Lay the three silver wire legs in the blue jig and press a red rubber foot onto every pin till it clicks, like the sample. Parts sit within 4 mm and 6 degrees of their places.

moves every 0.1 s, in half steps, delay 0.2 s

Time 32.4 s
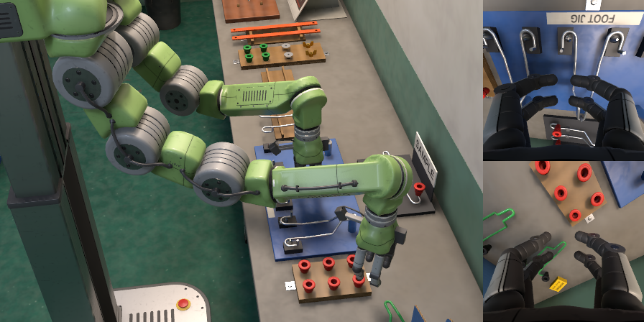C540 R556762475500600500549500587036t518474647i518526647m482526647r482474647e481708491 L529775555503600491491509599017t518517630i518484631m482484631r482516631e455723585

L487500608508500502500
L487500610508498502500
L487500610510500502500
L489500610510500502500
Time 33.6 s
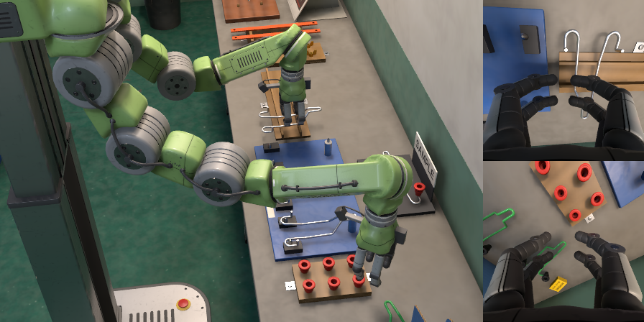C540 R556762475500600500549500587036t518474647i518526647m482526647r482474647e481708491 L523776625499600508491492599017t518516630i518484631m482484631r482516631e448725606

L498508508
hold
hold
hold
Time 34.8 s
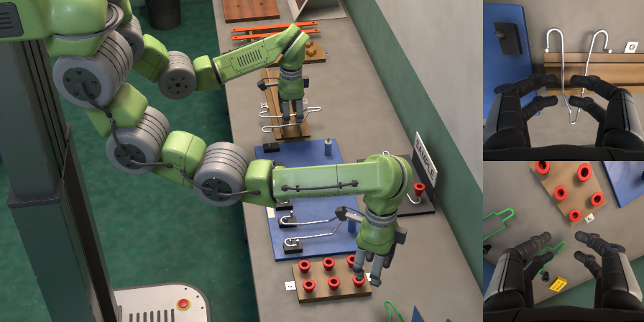C540 R556762475500600500549500587036t518474647i518526647m482526647r482474647e481708491 L522778629499600509490491599017t518516630i518484631m482484631r482516631e448726607

L498528502
L498520502
L498516502t500497501i500503500m500503500r500497500
L498508502t500495501i500505500m500505500r500495500
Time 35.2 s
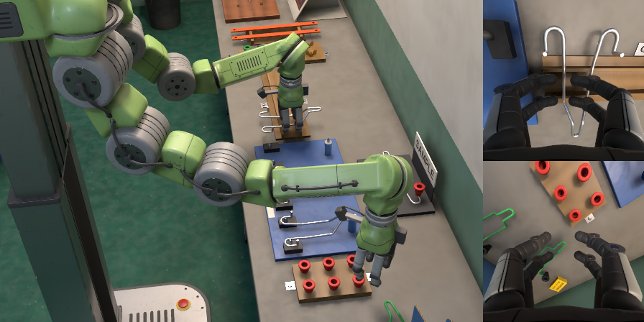C540 R556762475500600500549500587036t518474647i518526647m482526647r482474647e481708491 L522785629499600509490491599017t518516630i518484631m482484631r482516631e447727607

L496504500t500495500i500505500m500505500r500495500
Lt500496500i500505500m500505500r500495500
Lt500496500i500505500m500505500r500495500
Li500505500m500505500r500495500
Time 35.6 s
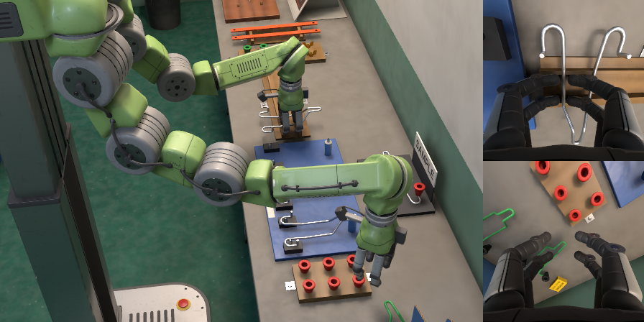C540 R556762475500600500549500587036t518474647i518526647m482526647r482474647e481708491 L522788629499600509490491599009t518512631i518487631m482488631r482512631e447728607

Lt500496500i500505500m500505500r500495500
Lt500496500i500501500m500500499r500500499
Lt500497497i500507495m500507495r500492495
Li500506496m500506496r500493496
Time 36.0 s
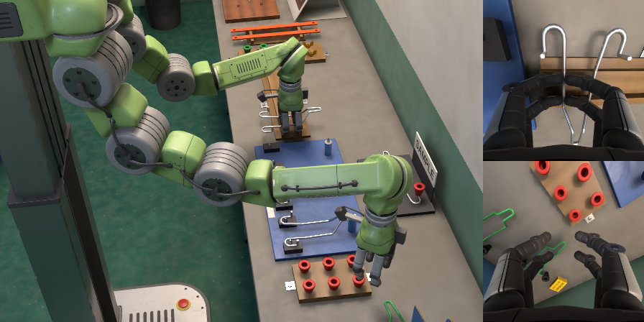C540 R556762475500600500549500587036t518474647i518526647m482526647r482474647e481708491 L522787629499600509490491599000t518508631i518492632m482492632r482509632e447728607

Lr500494497
Li500506496r500494497
Lt500496498i500507496m500507497r500493497
hold
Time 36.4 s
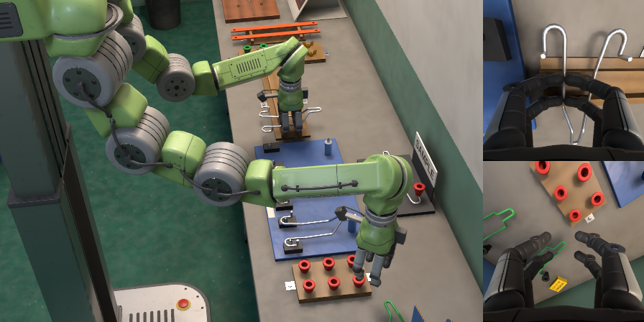C540 R556762475500600500549500587036t518474647i518526647m482526647r482474647e481708491 L522788629500600509490491599000t518508630i518493631m482492630r482508630e447728607

L498498500t500495497i500509495m500508496r500491496
Li500509494m500509495r500491495
Lt500494496i500510493m500510494r500490494
L500498502
Lt500493495i500512492m500511493r500488493
L498496500i500513492m500512493
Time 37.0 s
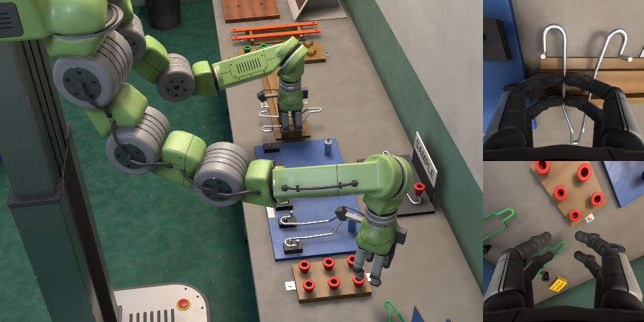C540 R556762475500600500549500587036t518474647i518526647m482526647r482474647e481708491 L522787629499600509490491599000t518508630i518492631m482492630r482508631e447728607

Lt500492495i500513491m500513492r500487492
Lt500492494i500514490m500514491r500486491
hold
Lt500491493i500516489m500515490r500484490
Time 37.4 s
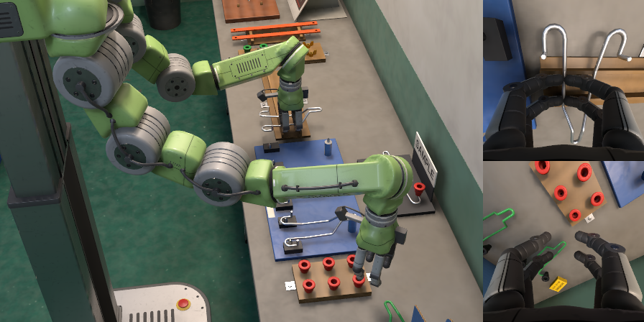C540 R556762475500600500549500587036t518474647i518526647m482526647r482474647e481708491 L522787629499600509490491599000t518508630i518493631m482492630r482508631e447728607

hold
Lt500490493i500517488m500517489r500483489
R498500502
R494508514 Lt500489492i500519487m500518488r500482488
R493518528 Li500519486m500519487r500481487
R493524534 Lt500488491i500520485m500519486r500480486
R493526534
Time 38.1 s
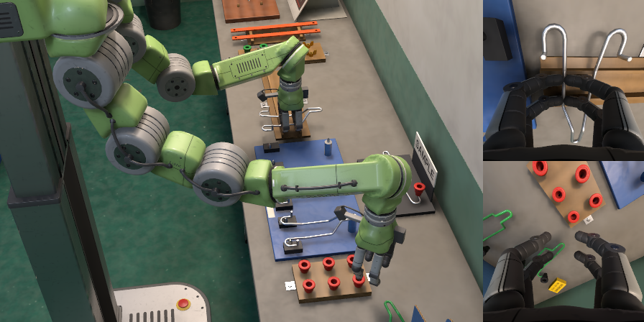C540 R556763477500600500549500587036t518474647i518526647m482526647r482474647e480708491 L522787629499600509490491599000t518508630i518493631m482493631r482508631e447728607

R493524522 Lt500487491i500521484m500521485r500479485
R496518508 L498494500t500487490i500522483m500521484r500478484
R498512500 L498478500
R498506498 L498458496t500486490i500523482m500523483r500477483
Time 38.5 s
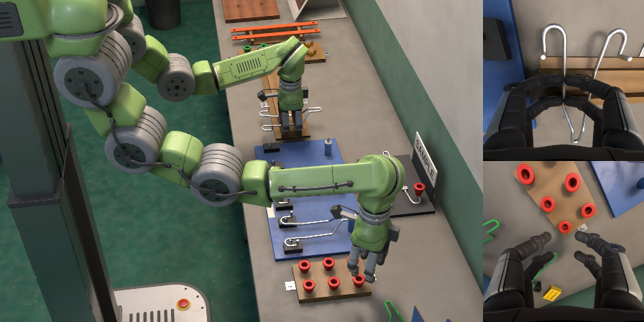C540 R555769483500600500549500587036t518474647i518526647m482526647r482474647e479712494 L522787629499600509490491599000t518508630i518493631m482493631r482508631e447728607

L501444476t500485489i500524481m500523482r500476482
L502440452
L504454428502500502500t500484488i500525480m500524481r500475481
L507474412i500525479m500525480r500474480
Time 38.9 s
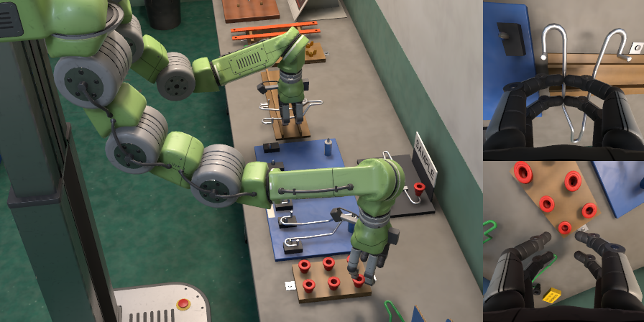C540 R555771483500600500549500587036t518474647i518526647m482526647r482474647e478712494 L523778626500600509490491599000t518508630i518493631m482493631r482508631e447726606

L507490406502500502500t500484487i500526478m500526479r500474479
L507498408504500500500
L505504418t500483486i500527476m500527477r500473477
L504508434
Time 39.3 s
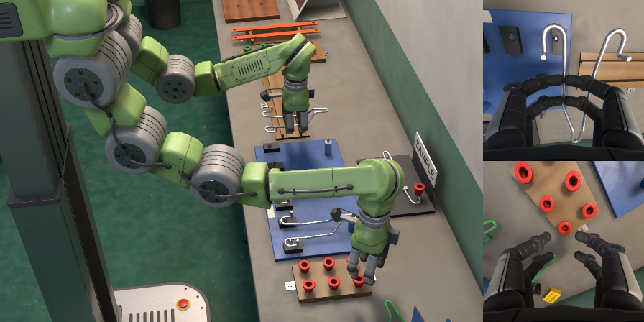C540 R555771482500600500549500587036t518474647i518526647m482526647r482474647e478712494 L524773606499599511490489599000t518508630i518492631m482492631r482508631e449725601

L503520454500500500500t500482485i500528475m500528476r500472476
L501528474
L500522490t500481485i500529474m500529475r500471475
L498510498t500481484i500530473m500529474r500470474
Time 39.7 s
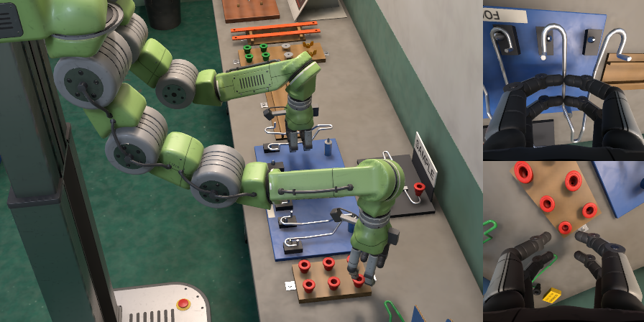C540 R555771482500600500549500587036t518474647i518526647m482526647r482474647e478712494 L526776593499599513490487599000t519508630i518492631m482492631r482508631e450725596

L498502500i500530472m500530473r500470473
hold
hold
hold
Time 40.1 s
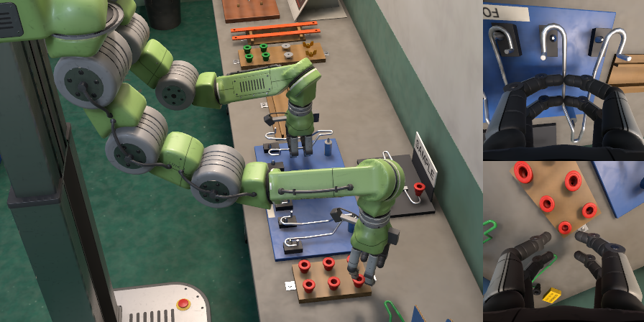C540 R555771482500600500549500587036t518474647i518526647m482526647r482474647e478712494 L526779592499599512490488599000t519508630i518492631m482493631r482508631e450726595

R498516504 L498514502500498496500
R498532504 L498528502502498492500
R498538504 L498530500502498492500
R498536504 L498522500
R498528502 L496518500
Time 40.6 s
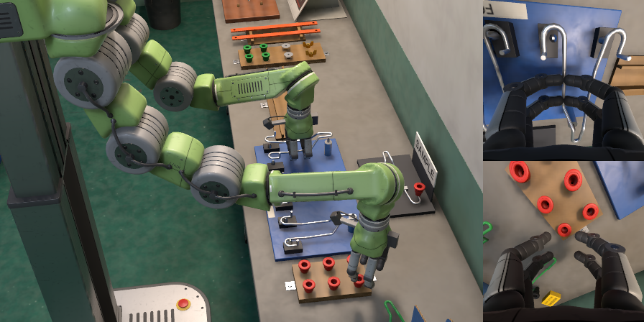C540 R555774483500600500549500587036t518474647i518526647m482526647r482474647e478713494 L526782593501599513489487599000t519508630i518492631m482493631r482508631e448727596

R498518502t500503500i500497500m500497500r500503500 L496516502t500485489i500525480m500525481r500475481
R496510502t500509500i500491500m500491500r500509500 L498510502t500494497i500510495m500510495r500490495
Rt500512500i500488500m500488500r500512500 L498504500t500501500i500500501m500500501r500500501
Rt500504498i500494498m500494498r500506498 L498502500i500499500m500499500r500501500
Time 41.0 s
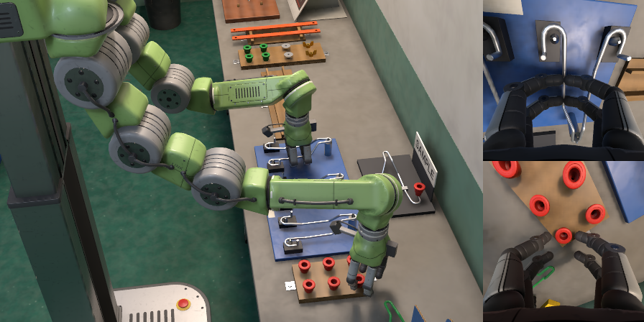C540 R555781483500600500549500587035t518474647i518525647m482525647r482475647e479714494 L526787592503599513488487598000t519508630i518492631m482493631r482508631e447728596

R498498500t500506497i500490496m500491496r500509496 Lt500502500i500498500m500498500r500502500
Rt500508496i500486494m500490495r500510495 Lt500503500i500497500m500497500r500502500
L498498502t500507500i500493500m500493500r500506500
R498490500t500509497 L498476502t500507500i500493500m500492499r500508499
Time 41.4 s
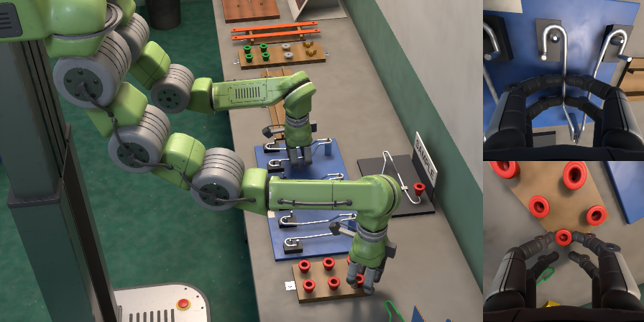C540 R555782483500600500549500587023t518481646i518519646m482515645r482485645e479714494 L526787592503599513488487598001t519509630i518492631m482492631r482509631e447728596

R498478500t500509497 L496452502t500504500m500494499r500506499
R498466502 L496426508m500497500r500503500
R496456504i500488496 L495412520
R494436512 L492424550498500502500
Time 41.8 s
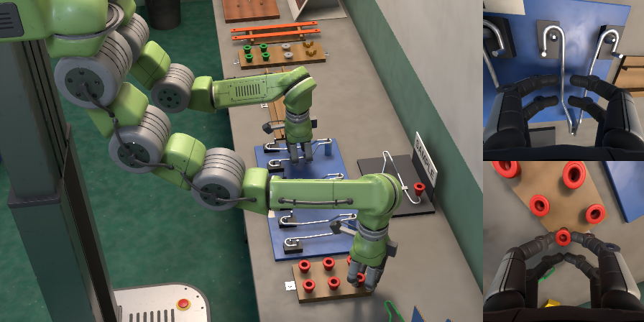C540 R555780483500600500549500587020t518482646i518518646m482507642r482493642e478714494 L526783593504599513488487599015t519516630i518485631m482485630r482516630e447728596

R489424526 L487448580496500502500r500499500
R480434557 L483470599494500502500
R471454583 L483486605494502502500
R467474595 L483494607496502502500
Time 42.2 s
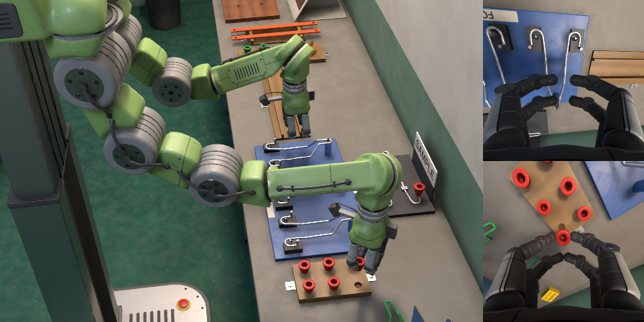C540 R554767486501600500549499587019t518482646i518517646m482507642r482493642e477712496 L524767603503599511488489599016t519516630i518484631m482484631r482517631e447725599

R467490599 L483498607496500502500
R465498599 L483500605496500502500
R465498597 L483498603496500502500
R467498597 L483498603
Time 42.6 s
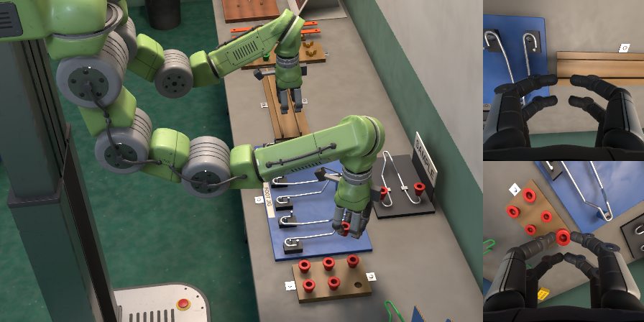C540 R548760506501600500549500587019t518482646i518517646m482507642r482493642e472714503 L521765626502600506489494599016t519516630i518484631m482484631r482516631e447724607

R465500597 L483498601498502500500
R465500597 L483498603496502500500
R465500597 L483498601496500502500
R467498597 L487498584498500502500
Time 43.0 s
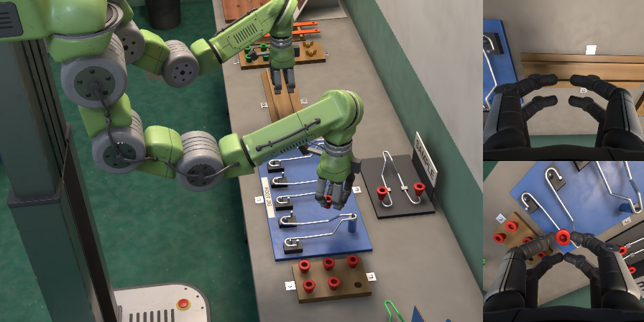C540 R541760527500600500549500587019t518482646i518517646m482507642r482493642e467716511 L517765649501600503490497599016t519516630i518484631m482484631r482516631e449722615

R467498595 L490498562
R465498593 L493496532500500500500
R465498595 L496496508
R465498595
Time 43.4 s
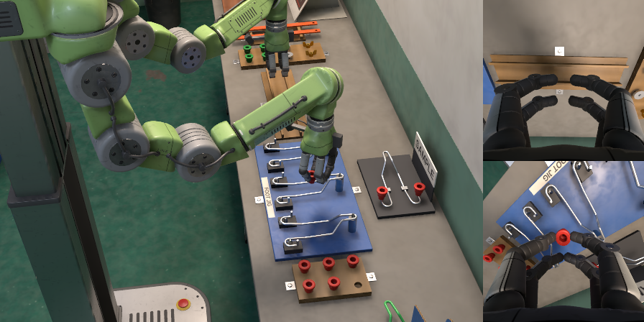C540 R534761549500600499549500587019t518482646i518517646m482507642r482493642e465717519 L515766668500600500491500600016t519516630i518484631m482484631r482516631e452718625

R467498595e501484544
R467498595
R467500595
R467500593
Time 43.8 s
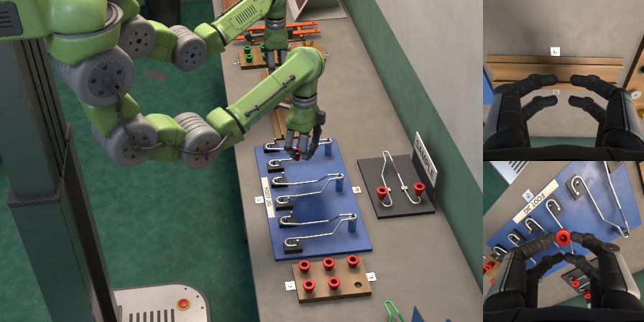C540 R525760574500600499549500587019t518482646i518517646m482507642r482493642e464714531 L514765669500600500491500600016t519516630i518484631m482484631r482516631e453717625

R467498591
R471500581
R474504567
R480512553
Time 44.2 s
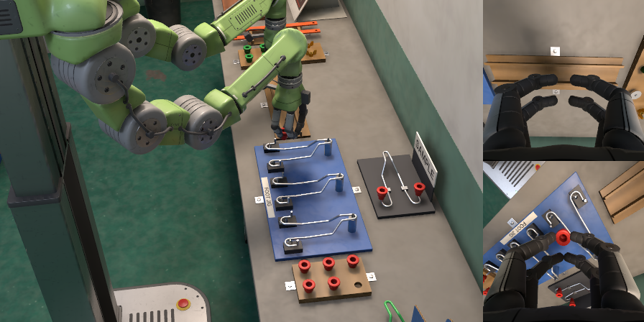C540 R519761593500600499549501587019t518482646i518517646m482507642r482493642e465711539 L515766669500600500491500600016t519516630i518484631m482484631r482516631e453717625

R485518538
R491524518
R496524504
R498514498
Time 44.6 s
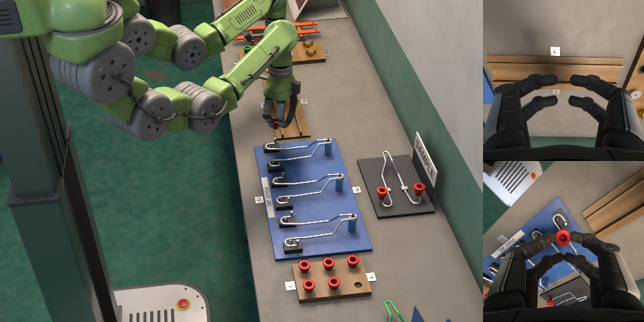C540 R515764606500600499549500587019t518482646i518517646m482507642r482493642e465709547 L515766669500600500491500600016t519516630i518484631m482484631r482516631e453717625

R498504496
hold
hold
hold
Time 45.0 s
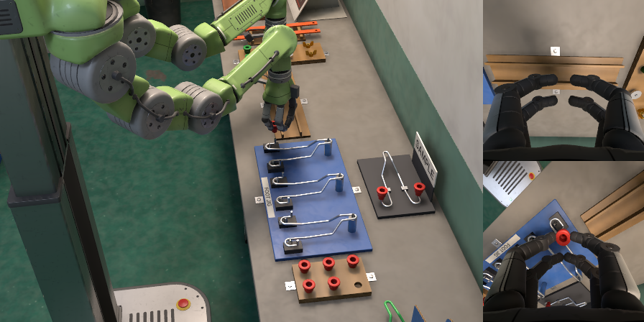C540 R514767606500600500549500587019t518482646i518517646m482507642r482493642e465709547 L515766669500600500491500600016t519516630i518484631m482484631r482516631e453717625

hold
R500498496
L498496496
R498498496
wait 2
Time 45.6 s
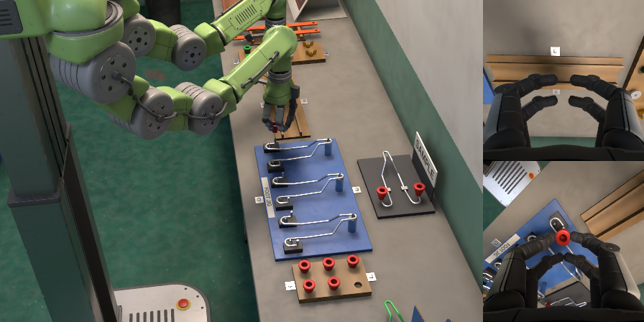C540 R515767606500600500549500587019t518482646i518517646m482507642r482493642e465709547 L515765669500600500491500600016t519516630i518484631m482484631r482516631e452717625

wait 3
R498510496
R500522496
R500524498
R500518498
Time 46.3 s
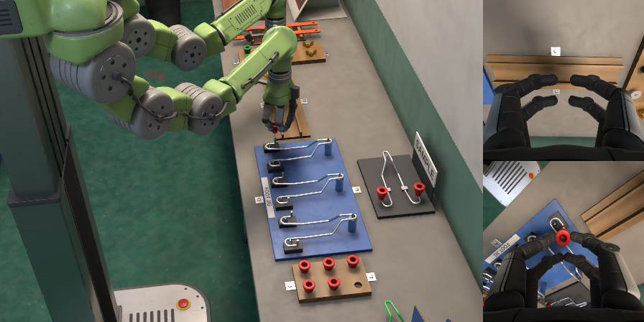C540 R515768606500600500549500587019t518482646i518517646m482507642r482493642e465710547 L515765669500600500491500600016t519516630i518484631m482484631r482516631e452717625

R498514498
R498512498
R498508498
hold
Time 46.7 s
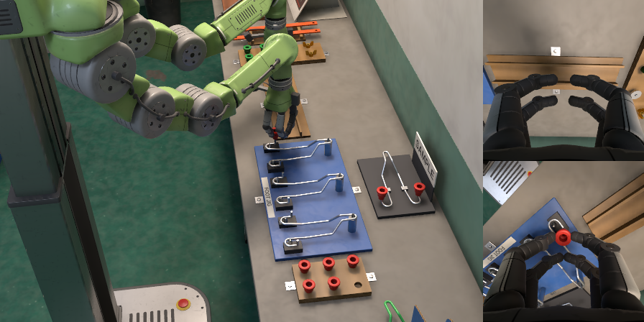C540 R515773606500600500549500587021t518482646i518518646m482507642r482493642e465710547 L515765669500600500491500600016t519516630i518484631m482484631r482516631e452717625

hold
hold
R496506498496500496500
R496514500494500494500t500507498i500490497m500499500r500501500
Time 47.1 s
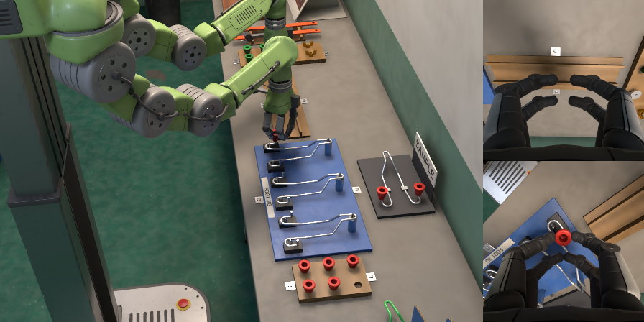C540 R515774606500600500549500587021t518481646i518519646m482507642r482493642e465711547 L514765669500600500491500600016t519516630i518484631m482484631r482516631e452717625

R496512500496500496500t500502499i500496499
Rt500499500i500501500m500501500r500499500
R498502496t500499500m500502500r500498500
R498498496t500498500i500502500m500503500r500497500 L500498498
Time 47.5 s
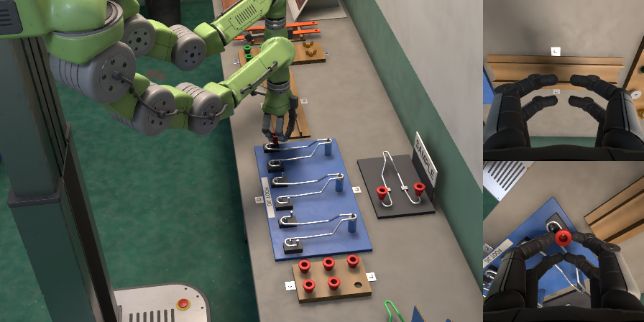C540 R515776606503600497549501587023t518480646i518519646m482507642r482493642e464710548 L514765669500600500491500600016t519516630i518484631m482484631r482516631e452717625

R498494498t500498500i500502500m500503500r500497500
R498490498t500496500i500504500m500504500r500496500
R498484498t500497500i500503500m500508502r500492502
R498480498t500502500i500497500m500506504r500494504
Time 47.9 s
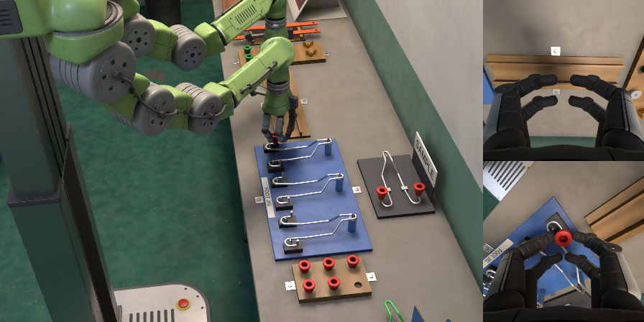C540 R515776606503600497549501587027t518478646i518522647m482510642r482490642e464710548 L515765669500600500491500600016t519516630i518484631m482484631r482516631e453717625

R500480496504500502500t500504500i500495500m500503504r500497504
R500482496506500506500t500504500
R500486496t500504500i500495500m500497501r500503501
R500490498t500504500i500495500m500496500r500504500
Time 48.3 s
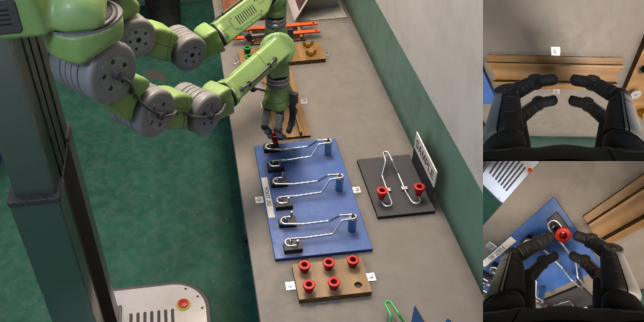C540 R515773606502600498549500587027t518479646i518521647m482517646r482483646e464710547 L515765669500600500491500600016t519516630i518484631m482484631r482516631e453717625

Rt500504500i500495500m500495500r500505500
R498498498t500504500i500495500m500495500r500505500
R498502498t500504500i500495500
Rt500504500i500495500
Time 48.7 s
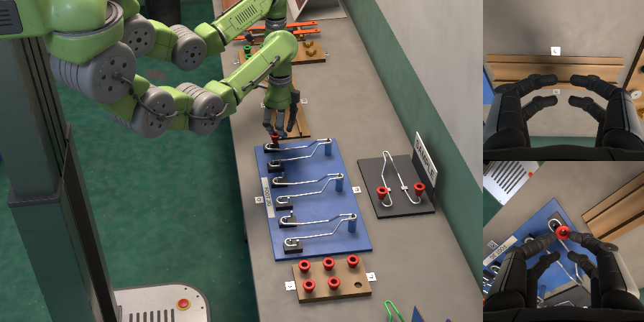C540 R515771606500600500549500587016t518483646i518516647m482513646r482487646e465710547 L515765669500600500491500600016t519516630i518484631m482484631r482516631e453717625

R498502496t500504500
R498504496t500501500i500497499m500497499r500503499
R498508496t500504498i500493497m500492497r500508497
R498510498t500501500i500499500m500499500r500501500
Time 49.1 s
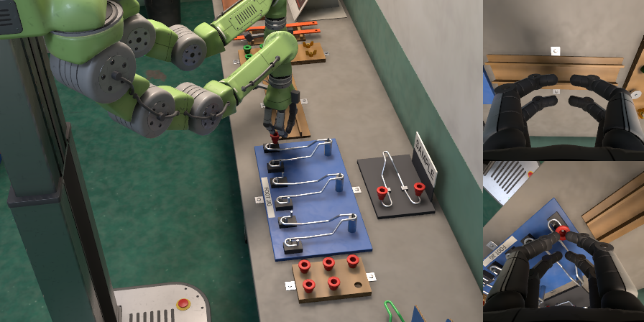C540 R515771606500600500549500587006t518488646i518510647m482510647r482490647e465710547 L515765669500600500491500600016t519516630i518484631m482484631r482516631e453717625

R496516496t500503499i500495498m500496498r500504498
R494522492t500505498i500492497m500492496r500508496
R492530488t500507497i500489495m500489494r500511494
R494536490i500491496m500490495r500510495
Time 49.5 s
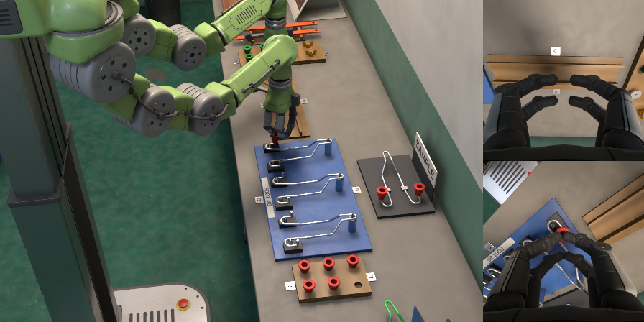C540 R515774606500600500549500587000t518491645i518507645m482507646r482493646e465710547 L515765669500600500491500600016t519516630i518484631m482484631r482516631e453717625

R494536492
hold
Rt500504500
hold
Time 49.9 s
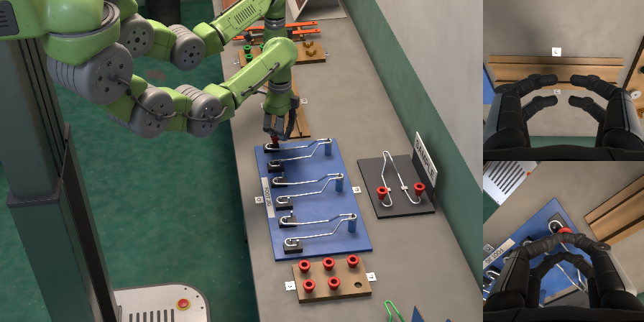C540 R515775605500600501549499587000t519493643i518505644m482506645r482494645e465710546 L514765668500600500491500600016t519516630i518484631m482484631r482516631e453717625

R494530494
R496512498
R500488498
R509466476
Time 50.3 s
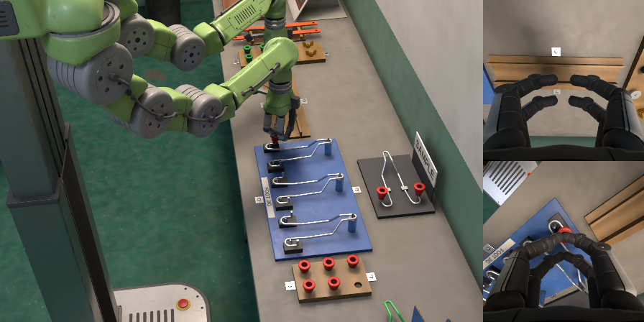C540 R515775605499600501549499587000t519493643i518505644m482506645r482494645e465710546 L514765668500600500491500600016t519516630i518484631m482484631r482516631e453717625

R520452445m500491496r500509496
R523466415t500499500i500499499m500497499r500503499
R529486399t500489501i500511501m500510501r500490501
R533496395t500482502i500520502m500519502r500481502
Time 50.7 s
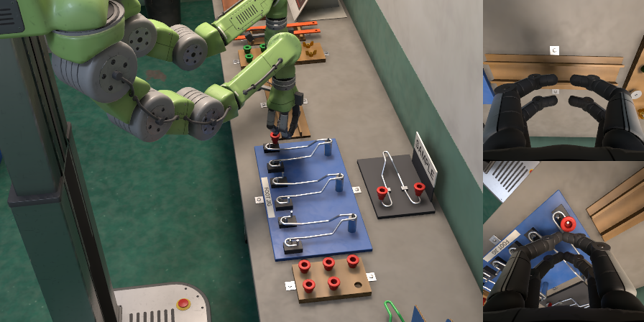C540 R518769601500600500549500587000t519493645i518505644m482506645r482494645e465712543 L515766669500600500491500600016t519516630i518484631m482484631r482516631e453717625

R537498399t500484502i500520502m500519502r500481502
R537500401m500513501r500487501
R535500399
R533500397
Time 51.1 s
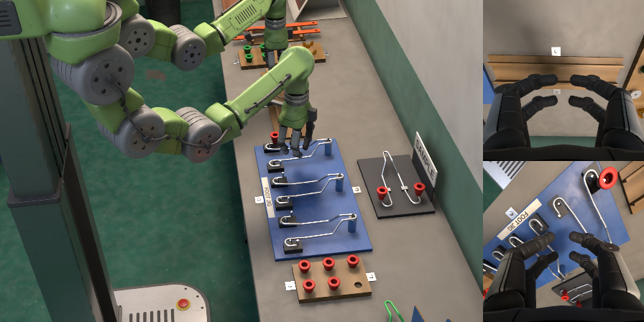C540 R525767578500600501549499587027t519477646i518520646m482520647r482480647e464716531 L515765668500600500491500600016t519516630i518484631m482484631r482516631e453717625

R533500397
R533500397
R533500397
R535498399
